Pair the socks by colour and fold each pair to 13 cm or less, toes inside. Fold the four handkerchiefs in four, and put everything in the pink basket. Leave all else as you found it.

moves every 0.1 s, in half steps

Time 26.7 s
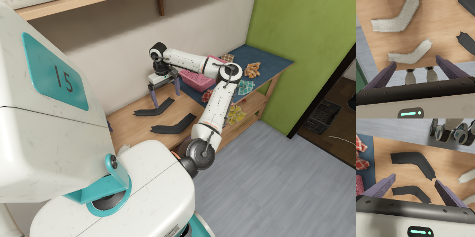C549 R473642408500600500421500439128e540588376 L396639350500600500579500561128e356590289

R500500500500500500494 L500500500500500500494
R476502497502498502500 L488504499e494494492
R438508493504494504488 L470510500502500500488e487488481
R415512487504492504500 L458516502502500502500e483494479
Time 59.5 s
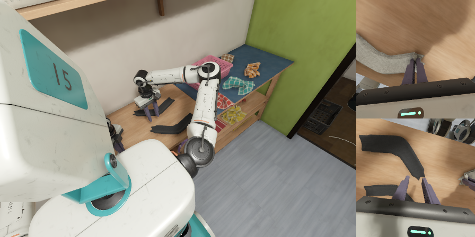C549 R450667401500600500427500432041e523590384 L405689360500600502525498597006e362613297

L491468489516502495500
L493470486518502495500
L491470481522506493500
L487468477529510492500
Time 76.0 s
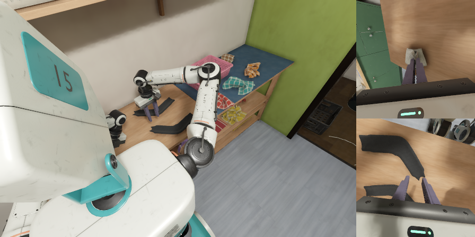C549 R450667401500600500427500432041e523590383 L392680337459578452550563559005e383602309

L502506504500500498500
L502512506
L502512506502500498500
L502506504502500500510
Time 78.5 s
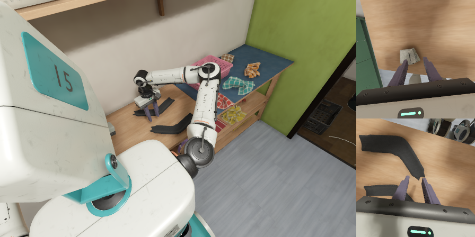C549 R450667401500600500427500432041e523591383 L395667342483597484570523568050e363590296

L483472483517506483500
L489484487511504489500
hold
hold
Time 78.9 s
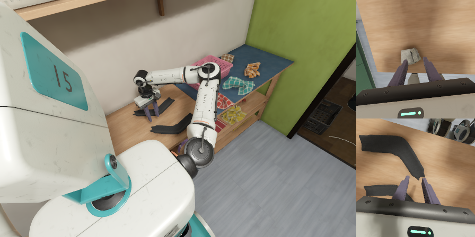C549 R450667401500600500427500432041e523591383 L393664340490599491573513567050e354588287

hold
R483496479500512500506 L483498485500500498500
R468492460500526500512e472482500 L465496472502500496500
R461490452500530500500 L458496468504500496500
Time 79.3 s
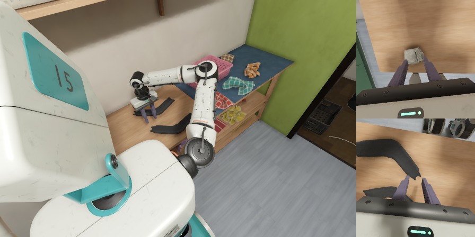C549 R446665395500600500419500442041e520589384 L388664337492599492573511567050e351589283

R461494452500528500519 L460496468504502496497
R460496454500528500500 L460494470502502496497
R461496452500530500525 L458492470502502496500e473494448
R461496452500530500500 L458492468e475496449
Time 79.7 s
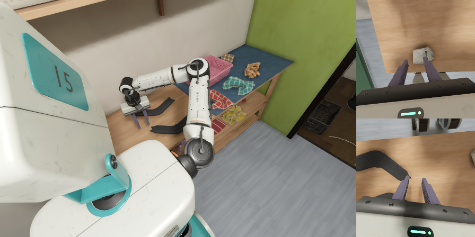C549 R437665385500600501408501461042e512585384 L379662330494600495574507566047e343589271

R459496452498528500532 L460494468502500498500e475502447
R459498452498528502500 L460494468504500496500
R459500452500530502506e454482494 L460494468504502496500
R459500452500530500500e450480491 L460492468502502496500
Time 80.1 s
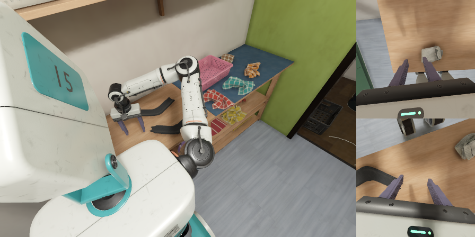C549 R429664376500600500402500480078e502582383 L371661323497600498575504566047e338590259

R459498452500528500507e451484489 L460492468502500496500
R457500452500528500500e451488487 L460492468502500496500
R457500450500530502505e449488485 L458492468502502498497
R453500447498530502500e447488483 L456490466502502500500
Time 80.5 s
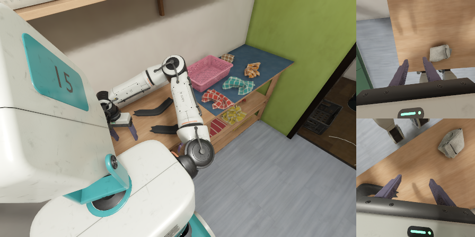C549 R418664363500600500400500505090e491579380 L361659315500600500576500565047e335592246

R451502445498528500505 L454490463502502502500
R445506439500528500500 L450488461502502502500
R441508435500528500504 L446486459502502502500
R439512435500528502500 L446484457502502502500
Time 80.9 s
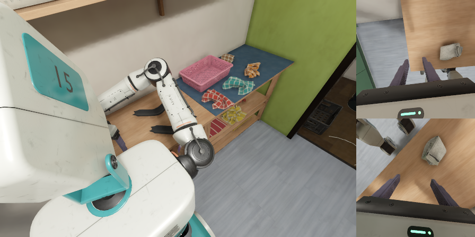C549 R406665350501600500404501527099e476577374 L349656307498600502577500564044e334594234

R439514435500528502505 L448484459504502502500
R443516437500528502500 L448484461504502504500
R447518441500528500505e438502457 L452486461502502504497
R455520449500530500500 L460488468502502502500
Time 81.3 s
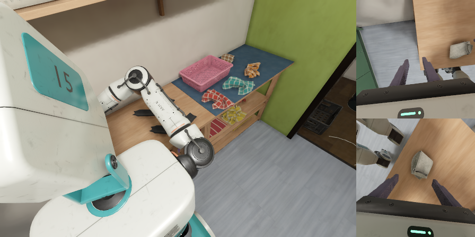C549 R394669336501600500412501547109e460578365 L339653298497600505578500563044e335596222

R460520458500530502505 L465490474502502502496
R472522470500528502500 L475492481502502504500
R483524481500526502500 L485494489502502504500
R490530491500516502500 L492498496
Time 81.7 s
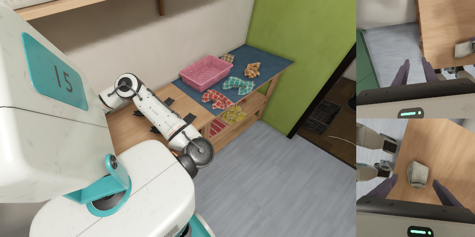C549 R388674330500600500422500563114e452580359 L334651295495600507579500561040e336598216

R496536500 L498500498
R500544500
R502550500
R500556500
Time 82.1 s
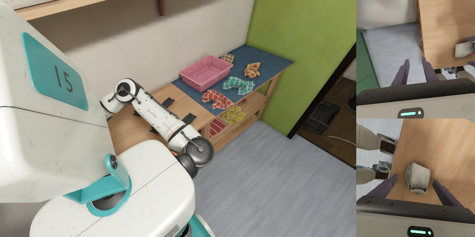C549 R388683330500600500424500565114e450585359 L334651294495600507579500561040e336598216

R500556500
R500536500
R500512500
hold
hold
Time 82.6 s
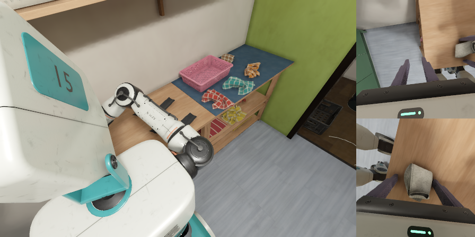C549 R388691330500600500424500565114e448589359 L334651294495600507579500561040e336598216

R500500502500500500486
R498500502500500500472
R498500504
R498500502500500500460
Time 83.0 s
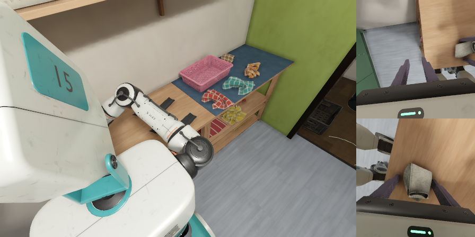C549 R388691331500600500424500565093e448590359 L334651294495600507579500561040e336598216

R498500502500500500469
R498500502
R498500502500500500497
R500500500
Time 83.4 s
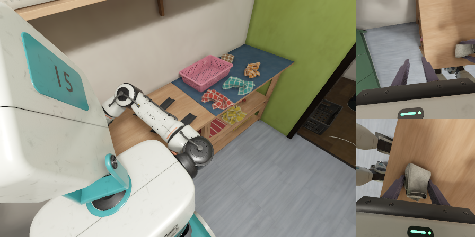C549 R387691331500600500424500565070e448590359 L334651294495600507579500561040e336598216

hold
R500498500500500500490
hold
R500500502500500500497
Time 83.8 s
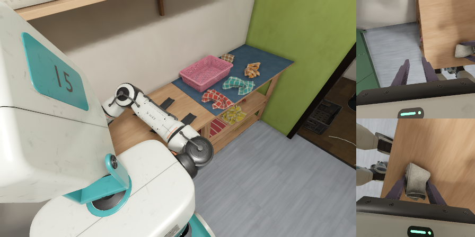C549 R387691331500600500424500565057e448590359 L334651294495600507579500561040e336598216

hold
R500500500500500500490
R498500500500500500490
R498500500500500500496
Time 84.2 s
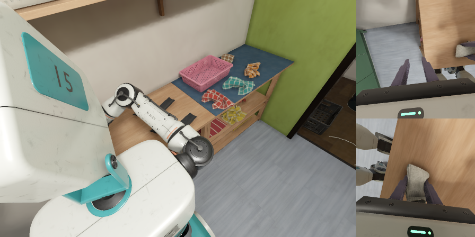C549 R387691331500600500424500565048e448590359 L334651294495600507579500561040e336598216

hold
hold
hold
hold
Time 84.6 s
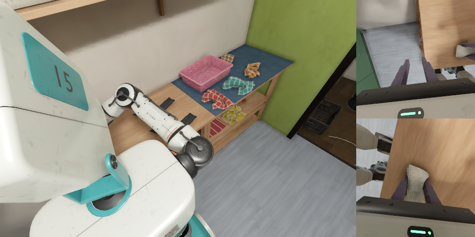C549 R387691331500600500424500565044e448590359 L334651294495600507579500561040e336598216

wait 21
R500500500500500500493
R500498500
R502494500
R502490500
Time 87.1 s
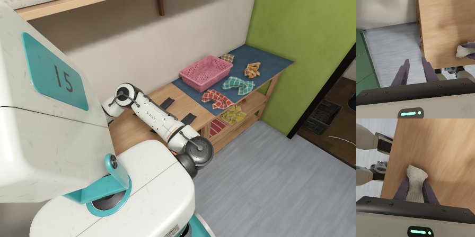C549 R387690331500600500424500565037e448590360 L334651294495600507579500561040e336598216

R500486502
R500480502e504484498
R502474500e506480498
R502474500e508484500
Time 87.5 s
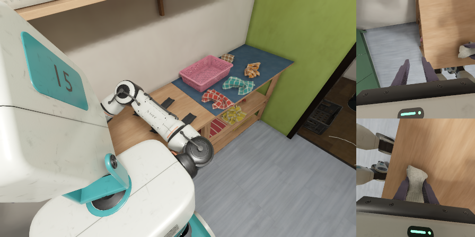C549 R387687331500600500424500565037e449587359 L334651294495600507579500561040e336598216

R500484502e506490500
R500494500
hold
hold
hold
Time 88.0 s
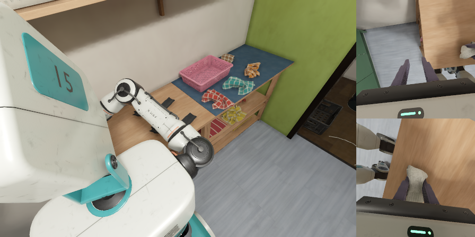C549 R388684331500600500424500565037e450585359 L334651294495600507579500561040e336598216

R510474507500496500493 L508490502502500502500
R519448515500492500490 L518478507506500504500
R525440521500492500500 L524474509506500504500e502488498
R529448522500490500500 L521478511506500502500e502486502
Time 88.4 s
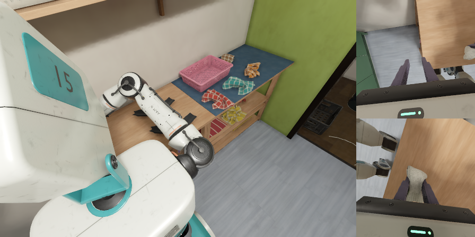C549 R391675334500600500421500561028e455580362 L337648296492599510579500561040e336597216

R533454524500488500500 L521482515504500502500e500488508
R535458526500486500500 L523484517504500504500e499488514
R538462530500484498500 L525486519
R542462532500484498500 L525486519504500502500
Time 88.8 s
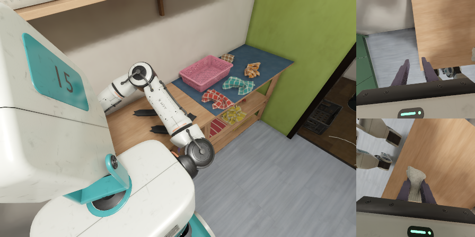C549 R399666340499600500415499552028e465575367 L342644299490599512579500562040e336594219

R544462536500484498500 L525486521504500502500
R548464537500486500500 L527486521504500502500
R554468539500486500500 L529488524504500502500
R556470543500484498500e565488522 L529490526504500502500
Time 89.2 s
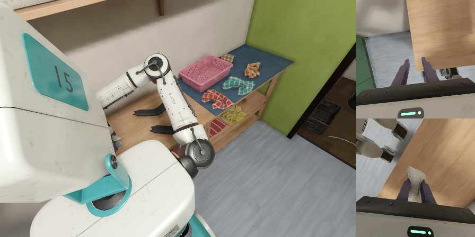C549 R409658348499600500409499542027e479572373 L348641304488598515579500562040e335591223

R560472545500484498500e569490520 L531490526504500502500
R564474548500484498500e575496520 L531490526504500502500
R567478550500484498500e577504518 L533492528504500502500
R569480552500486498500e581508514 L534494532504500502500
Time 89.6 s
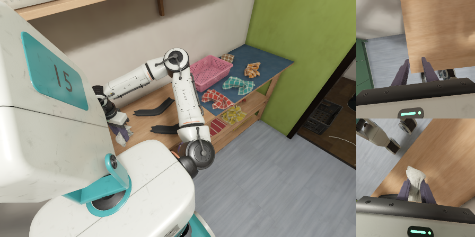C549 R421652357499600500405499532027e495571377 L354639309486597518579500562040e336588230

R573484556500486498500e585514513 L536496534504500502500
R571486554500486498500e582514508 L534498530504500502500
R544494532500490498500 L521498519
R514498509 L506500506
